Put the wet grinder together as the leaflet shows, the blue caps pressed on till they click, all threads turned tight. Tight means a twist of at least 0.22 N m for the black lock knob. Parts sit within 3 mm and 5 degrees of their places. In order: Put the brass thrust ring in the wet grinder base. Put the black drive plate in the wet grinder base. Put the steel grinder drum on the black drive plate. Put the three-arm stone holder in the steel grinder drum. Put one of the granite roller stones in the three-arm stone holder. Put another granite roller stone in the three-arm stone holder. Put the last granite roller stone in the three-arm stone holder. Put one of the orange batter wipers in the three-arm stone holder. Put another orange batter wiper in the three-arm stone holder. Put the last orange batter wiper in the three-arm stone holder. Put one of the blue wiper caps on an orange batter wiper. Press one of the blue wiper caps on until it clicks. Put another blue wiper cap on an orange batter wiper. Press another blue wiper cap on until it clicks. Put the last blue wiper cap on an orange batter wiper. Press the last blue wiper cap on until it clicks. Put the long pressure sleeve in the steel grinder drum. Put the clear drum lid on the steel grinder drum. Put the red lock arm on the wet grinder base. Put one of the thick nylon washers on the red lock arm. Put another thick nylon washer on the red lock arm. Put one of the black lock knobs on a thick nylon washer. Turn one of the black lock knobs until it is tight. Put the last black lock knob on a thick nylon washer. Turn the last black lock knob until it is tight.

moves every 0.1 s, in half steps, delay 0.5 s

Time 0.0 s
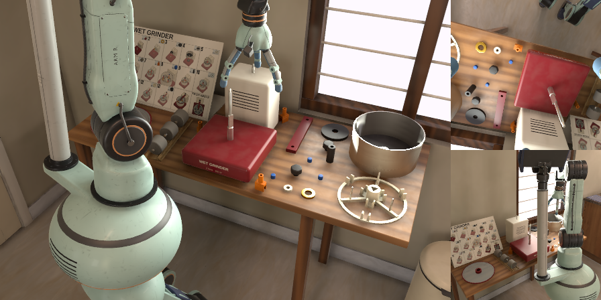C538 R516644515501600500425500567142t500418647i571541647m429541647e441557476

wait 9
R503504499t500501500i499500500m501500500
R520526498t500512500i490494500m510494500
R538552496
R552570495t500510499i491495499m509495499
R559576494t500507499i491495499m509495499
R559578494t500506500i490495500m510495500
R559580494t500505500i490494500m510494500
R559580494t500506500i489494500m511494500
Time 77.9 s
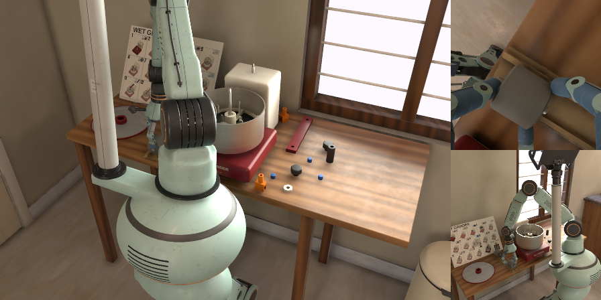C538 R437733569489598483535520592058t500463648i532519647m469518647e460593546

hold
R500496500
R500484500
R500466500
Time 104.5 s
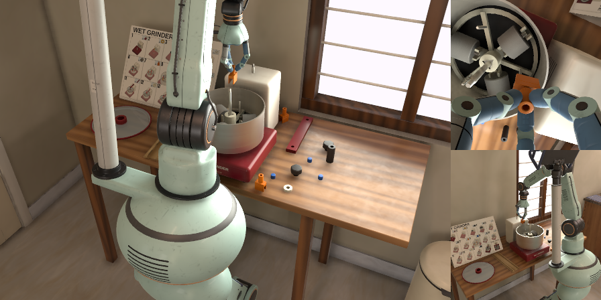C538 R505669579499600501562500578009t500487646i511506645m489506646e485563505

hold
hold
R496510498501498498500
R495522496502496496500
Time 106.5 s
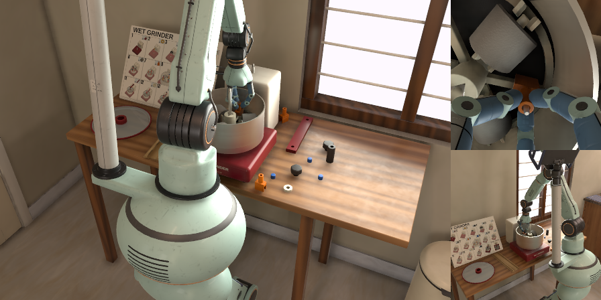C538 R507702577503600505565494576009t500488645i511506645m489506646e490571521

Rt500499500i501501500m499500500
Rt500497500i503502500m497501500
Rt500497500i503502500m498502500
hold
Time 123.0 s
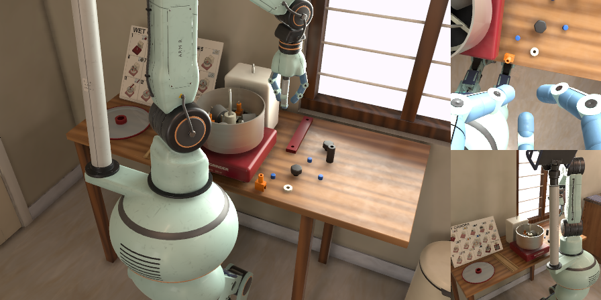C538 R538664521500600500571500429027t500478647i519511647m481511647e472557485

B496536499
B496535499
B496533500
B497530500
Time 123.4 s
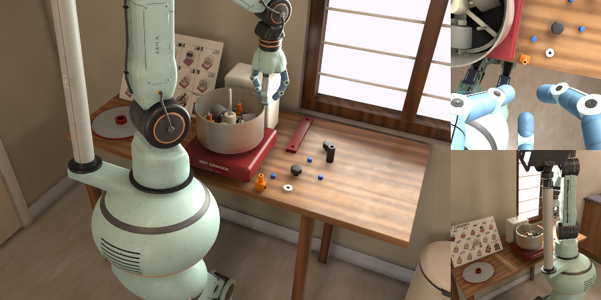C538 R525664525500600500571500429027t500478647i519511647m481511647e459557490

B497528500
B497523500
B498519500
B499515500
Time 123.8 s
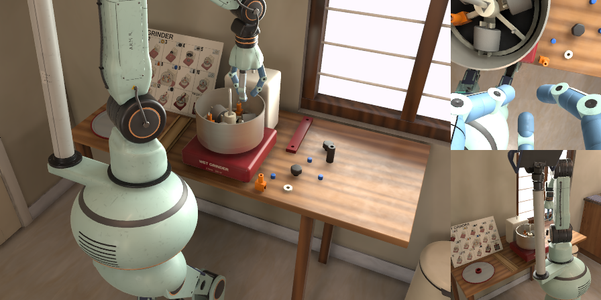C538 R510664531500600500571500429027t500478647i519511647m481511647e444557495

B499509500
B499504500
hold
hold
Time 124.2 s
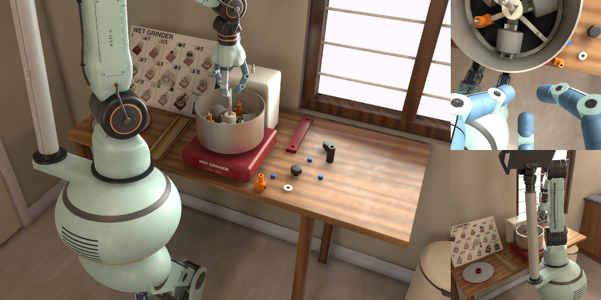C538 R499664535500600500571500429027t500478647i519511647m481511647e433557499

hold
hold
hold
hold
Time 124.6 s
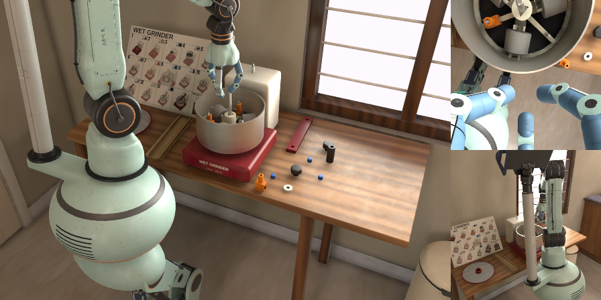C538 R495664536500600500571500429027t500478647i519511647m481511647e428557501

R518522488500516500500
R537546474500532500500
R550560466500542500500
R556566462500548500500
R554568462498548499500
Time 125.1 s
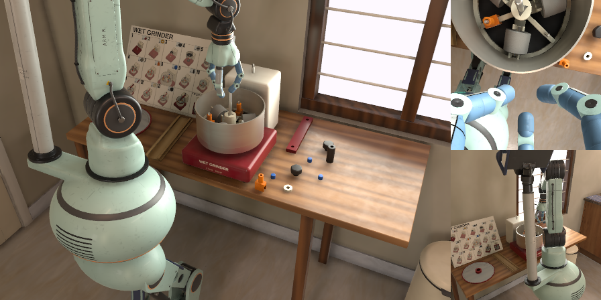C538 R496664536500600500571500429027t500478647i519511647m481511647e428557501

R554568462498548499500
R554572464499546497500
R550576466499542497500
R542582472499536497500
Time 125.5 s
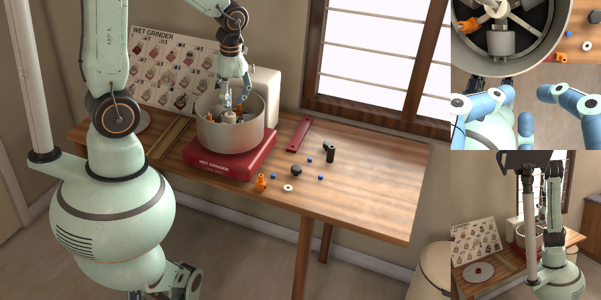C538 R502673531500600500555500416027t500478647i519511647m481511647e437559505

R533586477501530498500
R522586483501520498500
R513582490498512499500
R506568496
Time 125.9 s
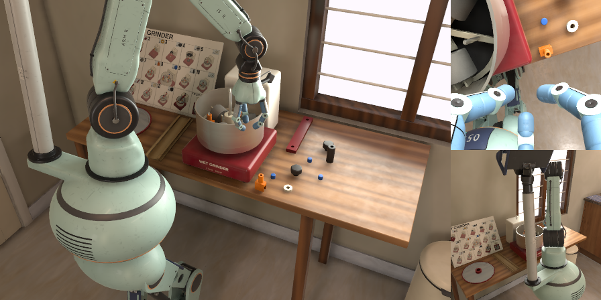C538 R514688523500600500521500402027t500478647i519511647m481511647e454563510

R503546499501502498500
R500524500
hold
hold
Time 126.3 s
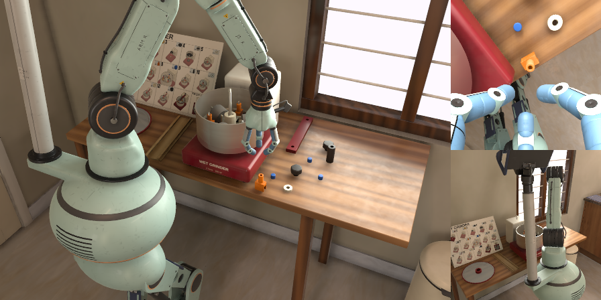C538 R522707517500600500499500400027t500478647i519511647m481511647e472572512

hold
R501522498
R503544499500498500500
R502546501
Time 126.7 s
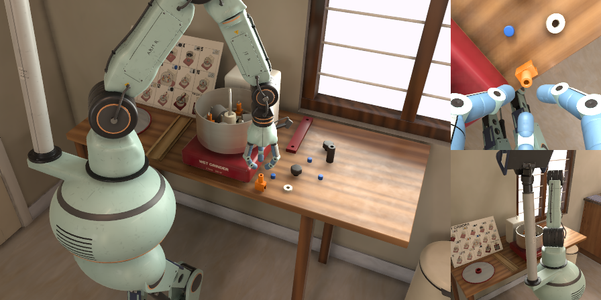C538 R523718516500600500495500400027t500478647i519511647m481511647e481578514

R500536500
R500530500
R500526500
R500516500
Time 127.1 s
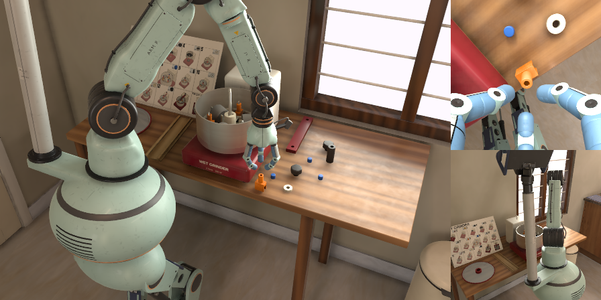C538 R522720516500600500496500400027t500478647i519511647m481511647e482579514

hold
hold
Rt500506500i495497500m505497500
Rt500502499i498499499m502499499
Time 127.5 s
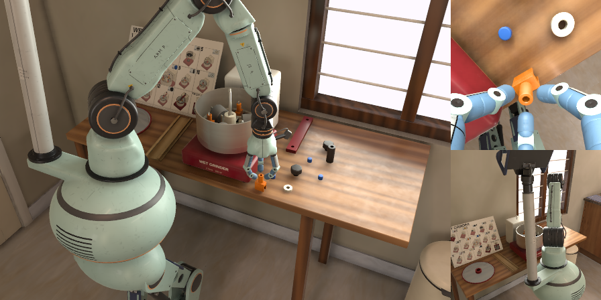C538 R523729516500600500496500400027t500478647i519511647m481511647e489586516

Rt500506498i493496497m507496497
Rt500505500i495497500m504498500
Rt500503501i497499501m502499501
Rt500503501i498499501m502499501
